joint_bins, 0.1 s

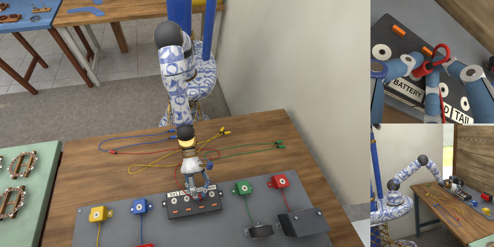R joints 14 46 14 104 -9 -31 76, 742 8 81, 88 11 -46, 19 -97 12, 10, tips 0 -21 147, 7 4 148, -9 6 147. Torso joints 480. Base. Camera 836 -33 764, -52 2 -85, 7 100 -2

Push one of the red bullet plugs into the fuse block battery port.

128 128 128 128 128 128 128 0 128 136 124 119 123 121 136 124 121 128 128 128 128
